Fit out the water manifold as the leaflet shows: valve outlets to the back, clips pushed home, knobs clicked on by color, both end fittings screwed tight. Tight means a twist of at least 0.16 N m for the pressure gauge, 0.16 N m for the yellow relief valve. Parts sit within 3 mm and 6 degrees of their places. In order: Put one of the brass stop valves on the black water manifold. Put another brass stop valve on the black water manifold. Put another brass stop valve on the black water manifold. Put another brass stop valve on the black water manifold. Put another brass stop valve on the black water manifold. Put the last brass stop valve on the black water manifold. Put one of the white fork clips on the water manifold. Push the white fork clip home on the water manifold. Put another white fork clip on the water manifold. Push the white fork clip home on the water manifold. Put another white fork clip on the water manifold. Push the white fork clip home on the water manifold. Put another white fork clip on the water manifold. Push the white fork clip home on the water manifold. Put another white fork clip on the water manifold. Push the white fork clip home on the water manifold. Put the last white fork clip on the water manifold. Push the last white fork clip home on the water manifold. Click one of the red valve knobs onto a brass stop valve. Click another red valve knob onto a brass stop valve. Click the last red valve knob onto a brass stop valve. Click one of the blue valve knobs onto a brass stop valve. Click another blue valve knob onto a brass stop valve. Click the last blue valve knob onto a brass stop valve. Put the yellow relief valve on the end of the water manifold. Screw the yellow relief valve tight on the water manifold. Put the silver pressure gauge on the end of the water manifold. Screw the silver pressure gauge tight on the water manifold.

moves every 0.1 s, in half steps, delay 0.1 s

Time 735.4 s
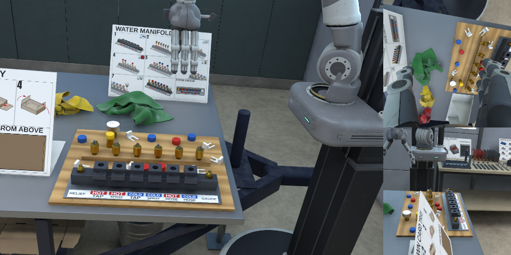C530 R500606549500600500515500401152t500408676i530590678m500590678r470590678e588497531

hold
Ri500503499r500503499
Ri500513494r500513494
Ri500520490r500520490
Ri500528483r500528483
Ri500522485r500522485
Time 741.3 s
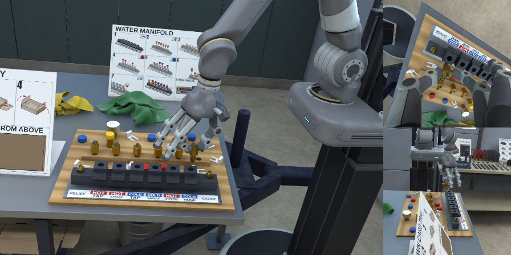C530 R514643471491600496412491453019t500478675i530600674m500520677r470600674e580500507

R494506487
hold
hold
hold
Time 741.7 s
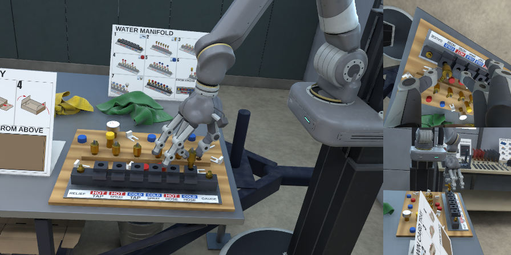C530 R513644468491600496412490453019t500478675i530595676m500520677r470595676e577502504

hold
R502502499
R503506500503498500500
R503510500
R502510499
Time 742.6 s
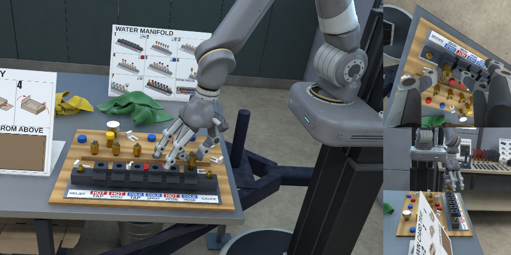C530 R514647468491600497413491453019t500478675i530595676m500520677r470595676e575503503

R501510502
R500510500
R500510500
R500510500
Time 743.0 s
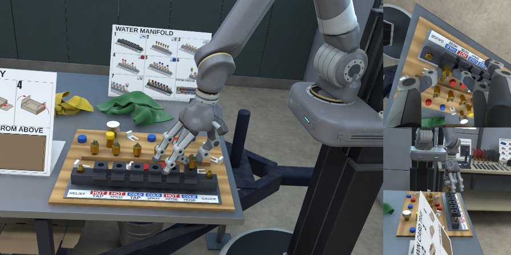C530 R514650468491600497412491453019t500478675i530595676m500520677r470595676e574504502

R500512500t500509497m500486495
R500510500t500504499m500494498
R500506500t500499500m500501500
Rt500498500m500502500
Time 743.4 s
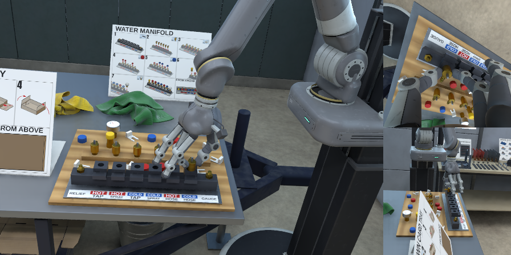C530 R514652468491600497412491453020t500477675i530595676m500520677r470595676e572505501

Rt500497500m500503500
hold
Rt500498500
R500498500i500507497r500507497
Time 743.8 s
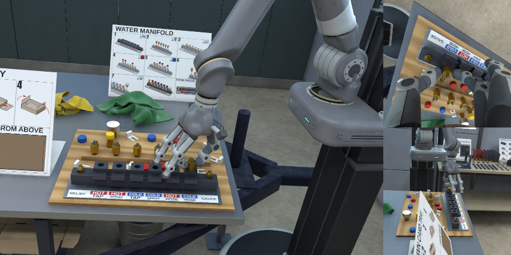C530 R514652468491600497412491453026t500474676i530595676m500523677r470595676e572505501

R500486500t500498500i500517491m500501500r500517491
R498472501500502500500i500519489r500519489
R495472517500518500500i500515490m500501501r500515490
R490482536500538500500t500497500i500512491m500503501r500512491
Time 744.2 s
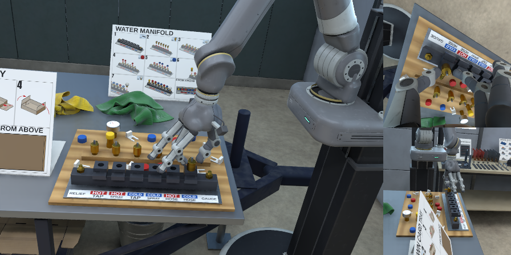C530 R514648469491600497411490455028t500473676i530611668m500524677r470611668e574504502

R482492563500566500500i500511491r500511491
R475498587500592500500t500498500
R472502596498604501500
R472506594498602501500i500502498m500501500r500502498
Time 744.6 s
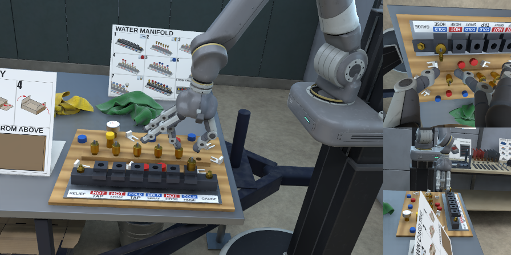C530 R509647484490600502401490510033t500470676i530623658m500527678r470623658e576502503

R479516576500580503500
R484526551501554502500
R493520526501528502500
hold
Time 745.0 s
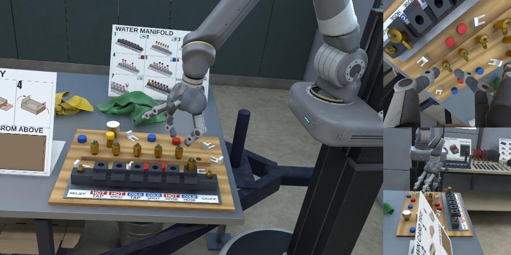C530 R505651499492599506421490560034t500470676i530624657m500527678r470624657e573504502

hold
R502500499
hold
hold
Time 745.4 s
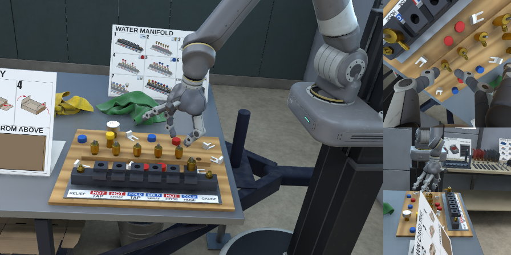C530 R505651499491599506421489561034t500470676i530624657m500528678r470624657e572505501

R500508500500500497500
R500520500
R500536500
R502546499
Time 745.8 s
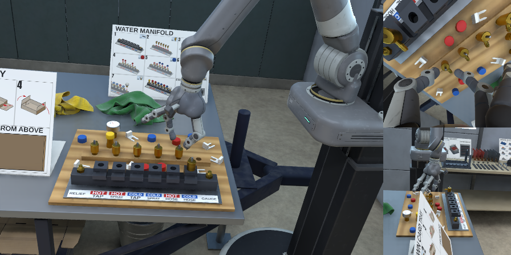C530 R505654499492599506421490561034t500470676i530624657m500528678r470624657e570506501

R502538499
R500524500t500504500m500495500
R501514502t500505500
R501508502m500494500
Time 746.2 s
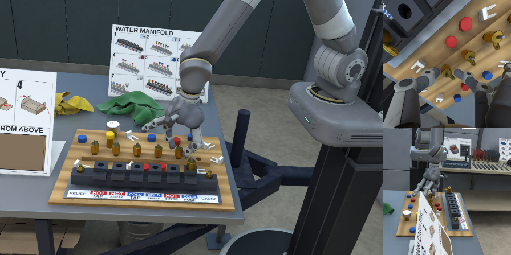C530 R505662499493600507421490561031t500472676i530624657m500526678r470624657e565510499

Rt500505500m500494500
R500500500t500505500m500494500
Rt500500501m500498500
Rt500503499i500499501m500493497r500499501
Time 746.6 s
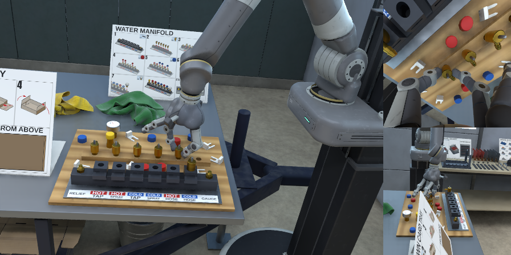C530 R505662499492599506421490561022t500476676i530624657m500521679r470624657e564511499

Rt500508497i500493506m500486494r500493506
Rt500512495m500482492
R500496500i500492506m500484493r500492506
R500482500t500512496i500492506m500483494r500492506
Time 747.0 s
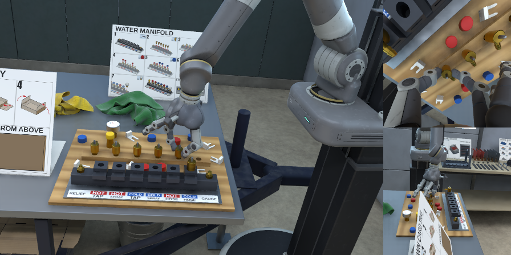C530 R505662499492600506421490561019t500476676i530619662m500519677r470619662e564511499

R499462498i500492506r500492506
R498432488i500492505r500492505
R497412474i500492505r500492505
R492424442i500492505r500492505
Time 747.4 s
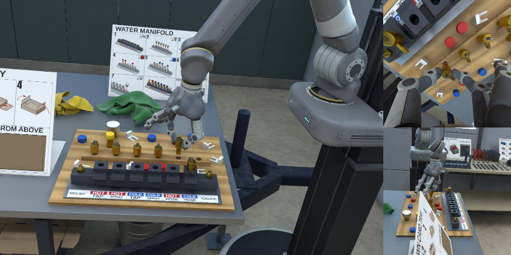C530 R505651497492599506421490561019t500477676i530609669m500519678r470609669e570506500

R489452409i500492505r500492505
R484478390i500492505r500492505
R485494392
R491508418
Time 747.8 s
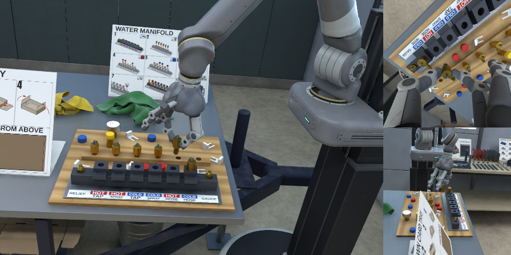C530 R502642477492599507421490561019t500477676i530600675m500519678r470600675e576504495

R494514448
R497510477
hold
R501498502
